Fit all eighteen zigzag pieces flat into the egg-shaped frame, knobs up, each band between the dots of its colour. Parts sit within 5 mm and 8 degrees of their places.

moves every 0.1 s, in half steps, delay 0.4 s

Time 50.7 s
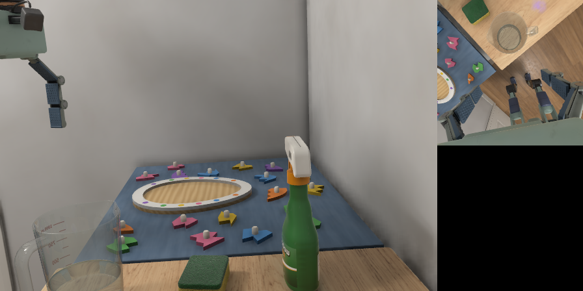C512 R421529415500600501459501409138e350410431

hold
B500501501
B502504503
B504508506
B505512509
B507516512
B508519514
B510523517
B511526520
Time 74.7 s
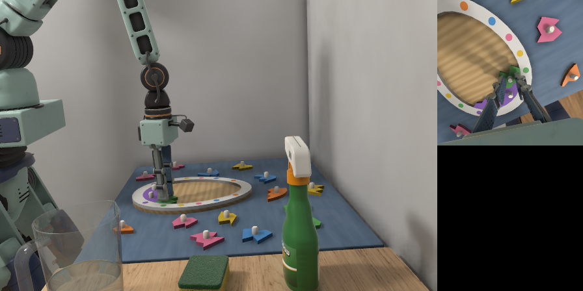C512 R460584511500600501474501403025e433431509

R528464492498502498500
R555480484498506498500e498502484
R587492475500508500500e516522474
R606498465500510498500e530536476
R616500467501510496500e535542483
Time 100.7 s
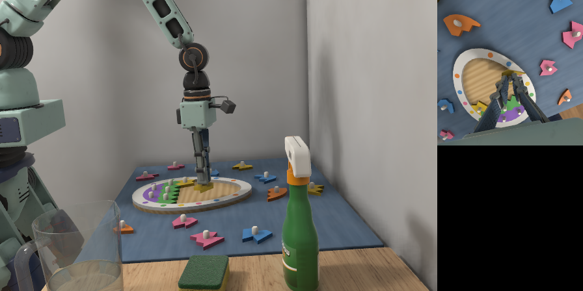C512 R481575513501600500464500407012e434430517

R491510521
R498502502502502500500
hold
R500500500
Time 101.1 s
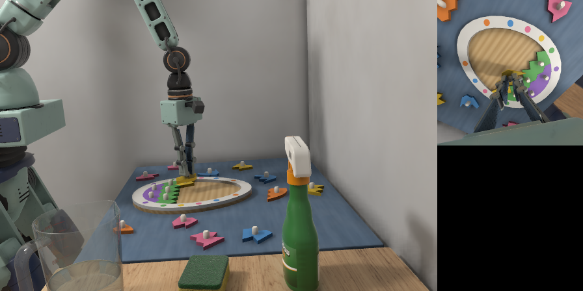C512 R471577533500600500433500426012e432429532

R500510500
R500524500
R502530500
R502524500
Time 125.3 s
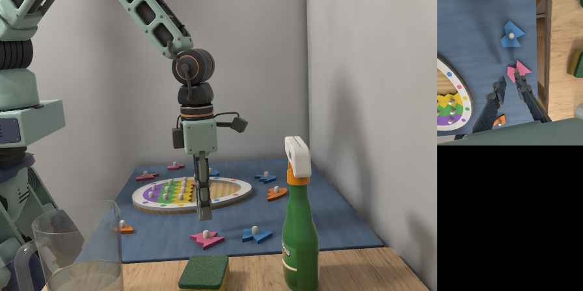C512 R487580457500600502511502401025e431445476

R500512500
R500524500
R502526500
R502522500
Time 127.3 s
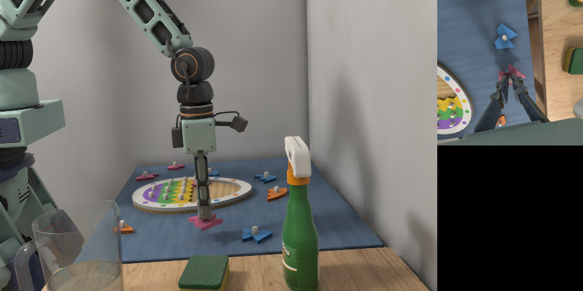C512 R486575461501600501506501400012e430441480

R493500614500520500500
R493500612502520500500
R491500614502520500500
R493500612502520500500
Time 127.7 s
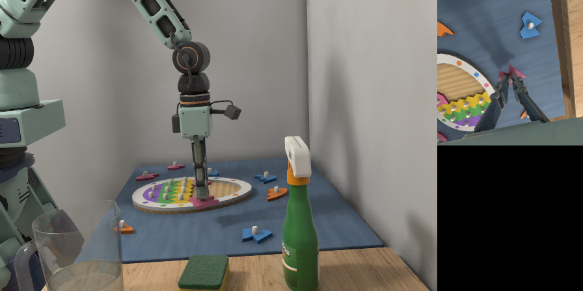C512 R484574485500600500491500400012e433434495

R493500616502520500500
R493502610500520500500
R494512592500516500500
R496520568502510500500
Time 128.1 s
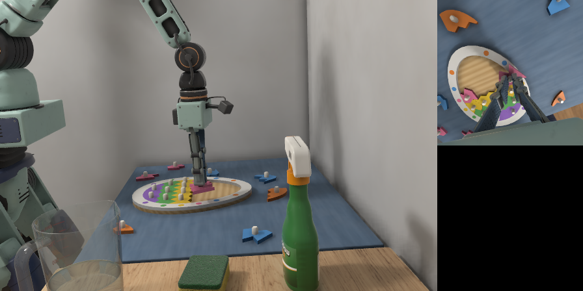C512 R482574510500600501476501403012e434431511

R499516536502506500500
hold
hold
hold
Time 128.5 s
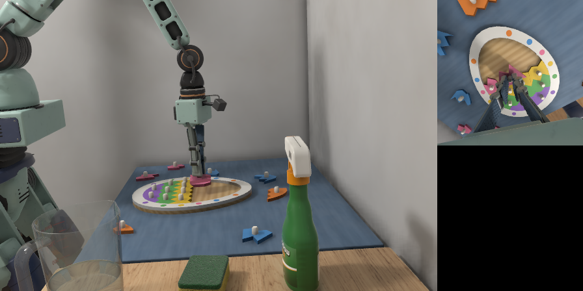C512 R480577530500600501465501406012e435432525

R500516500
R502530500
R502530500
R500522500
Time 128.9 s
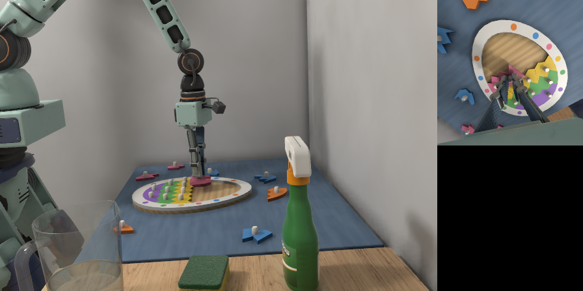C512 R480578531500600501464501407012e436432526

R498514502
R495508503
R495502503
hold
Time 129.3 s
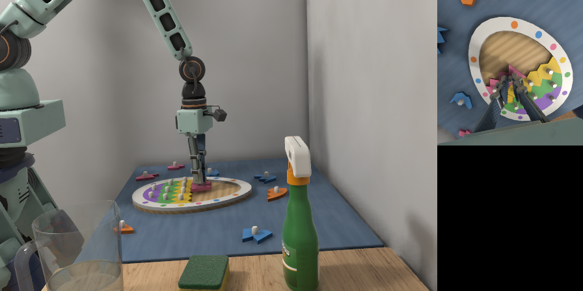C512 R480583531500600501464501407012e439436526

hold
hold
R500500500500502500513
hold
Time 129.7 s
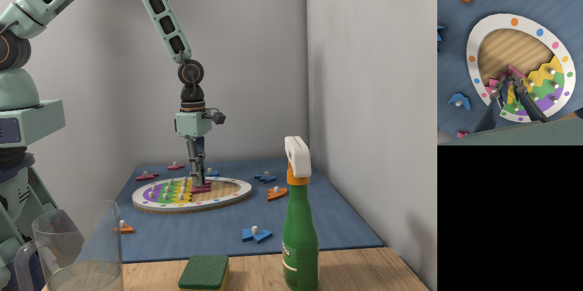C512 R480584532500600501464501407012e439437526

hold
hold
hold
hold
R500480500
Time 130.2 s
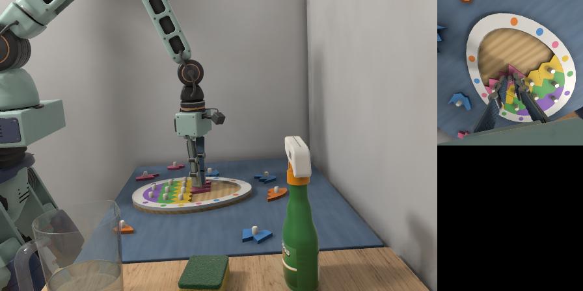C512 R480584532500600501463501407025e439437527

R495460503500498500500
R476464523500492500500
R454480548500486500500
R432492575498478500500
R413496592498472500500
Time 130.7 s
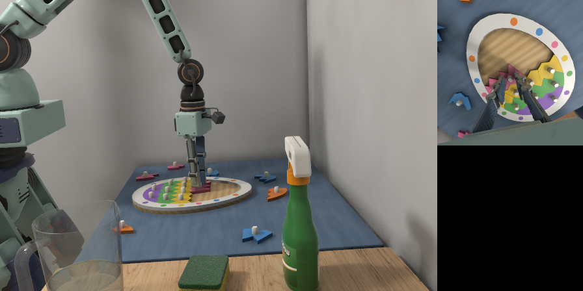C512 R480581532500600501463501407025e437433526

R406500597500470502500
R406500597502470502500
R406500597500470502500
R407502595500470500500
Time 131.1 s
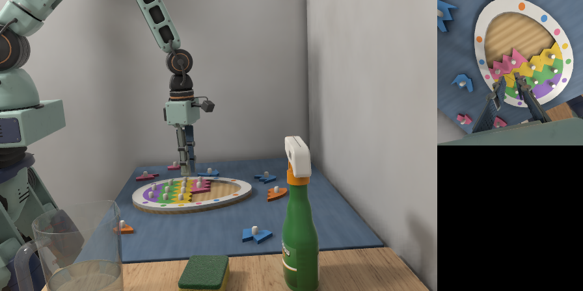C512 R468577544501600500476500403025e429427536

R423514579502476500500
R443524558502482502500
R471518530500490502500
R490506511
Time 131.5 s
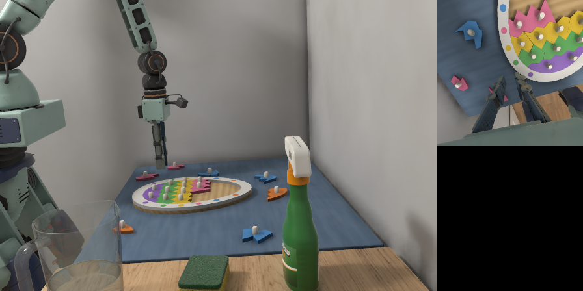C512 R447577565500600500499500400025e420425551

R500500500
hold
hold
hold
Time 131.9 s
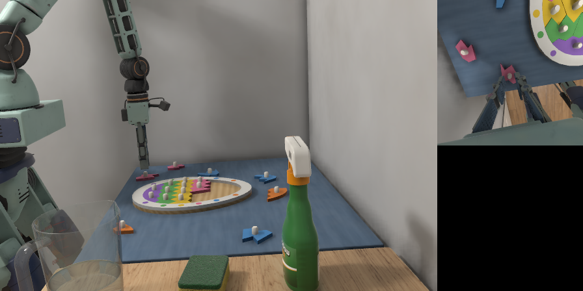C512 R436581575500600500510500401025e417427559

R500512500
R500524500
R500528500
R502522500
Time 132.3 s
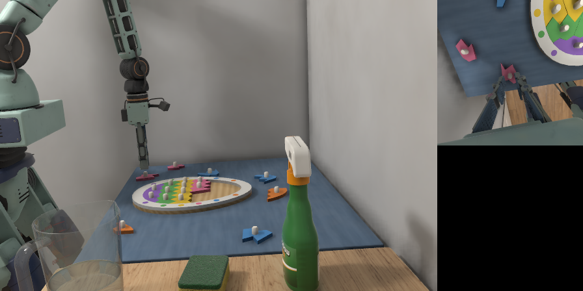C512 R436581575500600500510500400025e417427559

R500514500
R500506500500500500475
hold
hold
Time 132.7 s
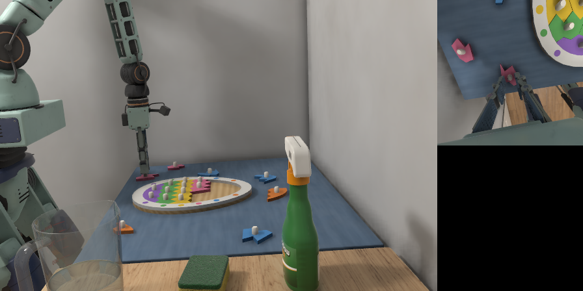C512 R436585575500600500510500400025e421431561

hold
hold
hold
R500496500
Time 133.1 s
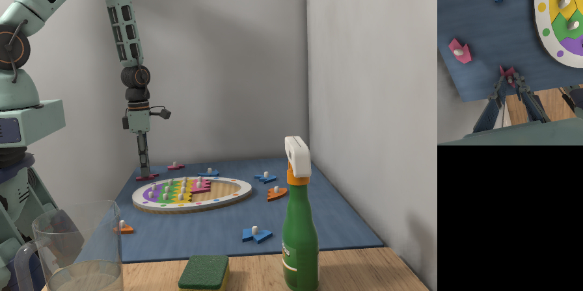C512 R436587575500600500510500400014e421431562

R500472500
R503446496
R518442476500496500500
R536456451500490500500
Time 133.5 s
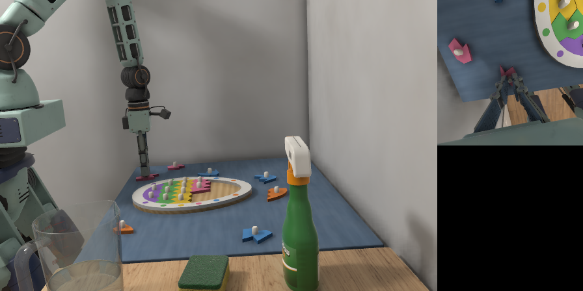C512 R436587575500600500510500400012e421431561

R556476424500486502500
R571492406500484502500e544500410
R578500399500482500500
R578502397500480498500
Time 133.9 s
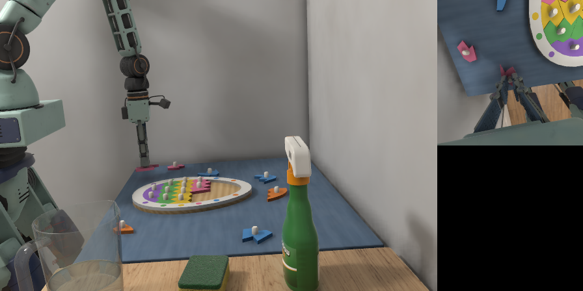C512 R439576572500600500512500401012e417423552

R576500396500480498500
R576500396498482500500
R578500397498482500500
R573502402500482500500
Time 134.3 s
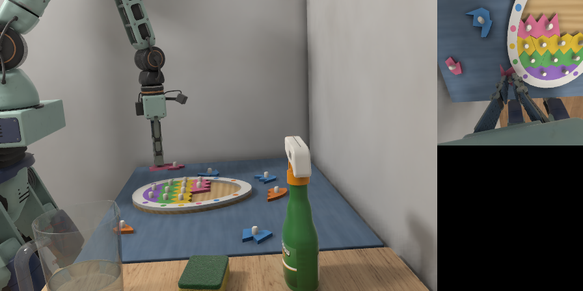C512 R455574552500600501525501403012e426424532

R561512416500484498500
R546520436498488498500
R525516467498494498500
hold
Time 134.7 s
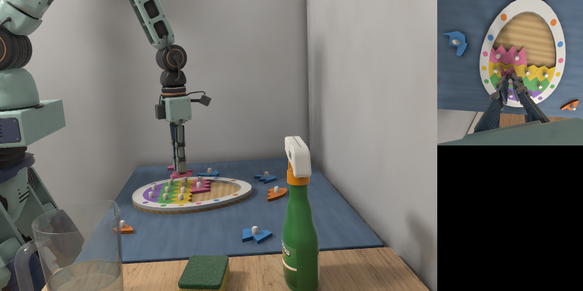C512 R472574530499600501539501408012e432429514

hold
R500500502
R502502500
R502514500
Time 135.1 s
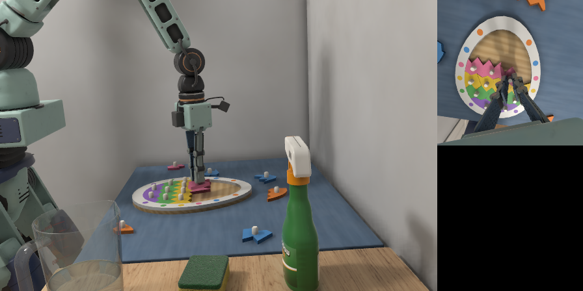C512 R481578519500600501545501411012e435433508

R500528502
R500530502
R500522500
R498512502
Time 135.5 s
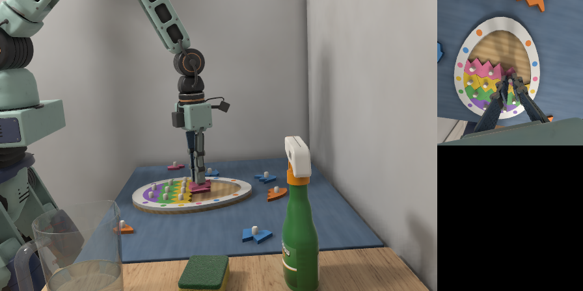C512 R481578519501600500545500411012e436434508

R495508503
hold
hold
hold
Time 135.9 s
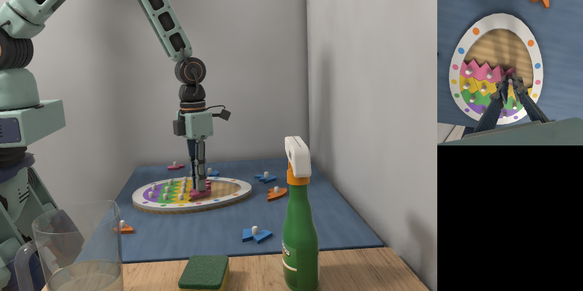C512 R481583519500600501545500411012e438437509

R500500500500500500513
hold
hold
hold
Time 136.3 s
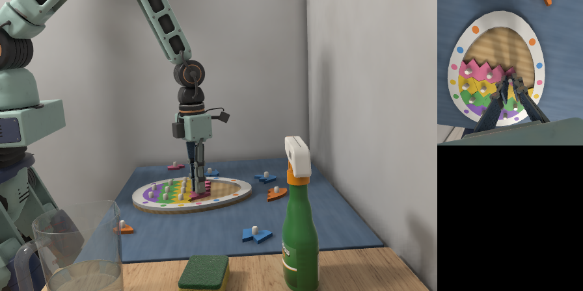C512 R480584519501600500545500411012e439437509

hold
hold
R500478500
R499460506
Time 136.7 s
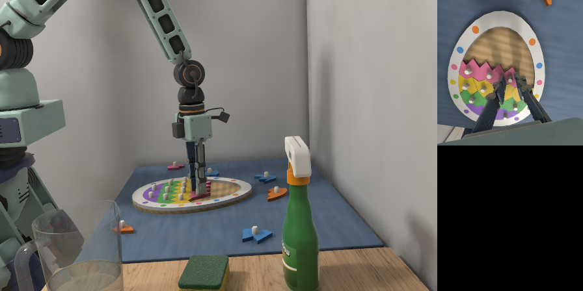C512 R480584519501600500545500411025e439437509

R492462529500502500500
R485480556500504502500
R476494589500506502500
R471498613500508500500
R467500622500508500500
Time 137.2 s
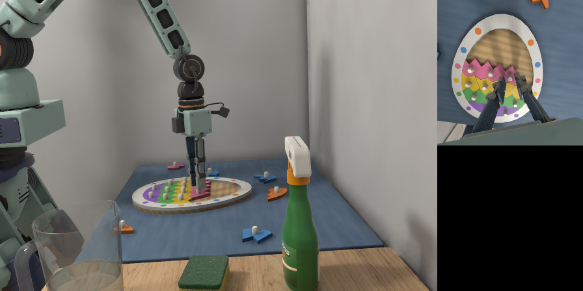C512 R480579520501600501545500411025e435433511

R467500622500508500500
R469500623502508500500
R469500623502508500500
R467500622500510500500
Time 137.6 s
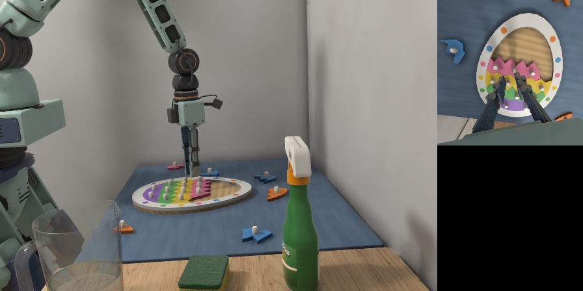C512 R474577541500600500541500409025e434431526

R467500622500508500500
R467500624502508500500
R468504619502508500500
R473514597502506500500
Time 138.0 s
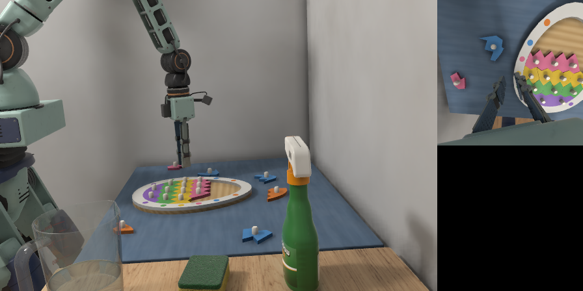C512 R466577567500600500535500406025e430431545

R481522572500504500500
R490518539
R498506514502502500500
hold
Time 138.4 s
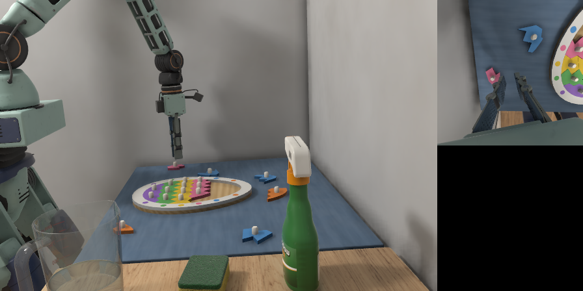C512 R459578594500600500529500404025e426435561

hold
R500512498
R500524498
R500528500
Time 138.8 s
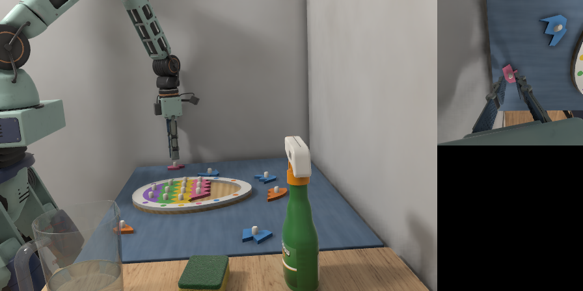C512 R456581601499600500527500404025e425437564

R500524500
R500514500
R500506500500500500475
hold
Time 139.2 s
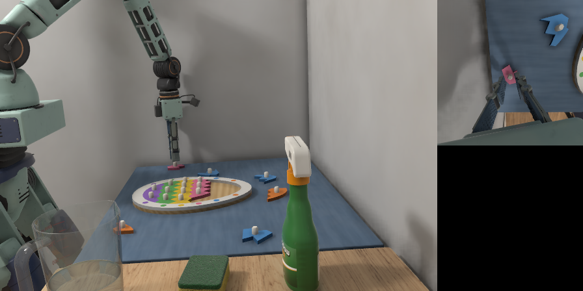C512 R457584600499600501527501404025e427440565

hold
hold
hold
hold
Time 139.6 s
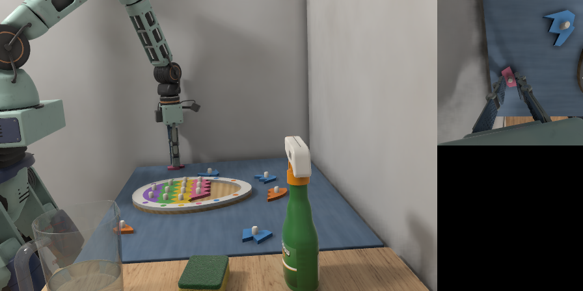C512 R457587601499600501527501404022e428441566

R500496500
R500472500
R501446496
R506442473500498500500
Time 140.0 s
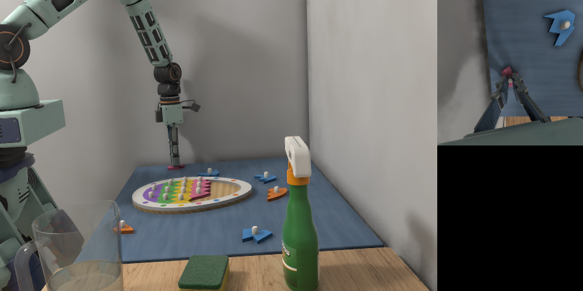C512 R457587601499600501527501404012e428441566

R513456443500494500500
R523476413500492500500
R529492391500490502500
R528502383500490502500e526488423
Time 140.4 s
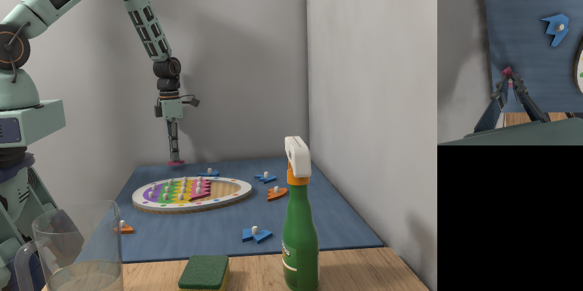C512 R457579600500600501527501404012e425435562

R528502381498490500500e522490422
R528500383498490500500e518492424
R530500381498490500500e514494423
R530500381500490500500e512498423
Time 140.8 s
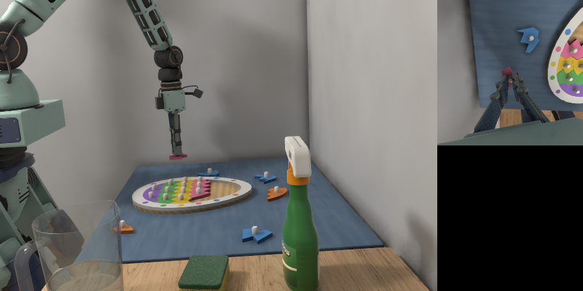C512 R462574580499600501533501406012e428430546

R528500383500490500500
R528500383498490500500
R530500383498490500500
R530500381498490500500
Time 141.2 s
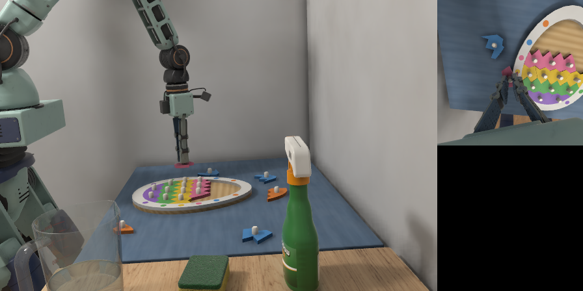C512 R469575554500600501540501409012e432428529

R528502385498490500500
R523512404500492500500
R519520428500494500500
R510516463
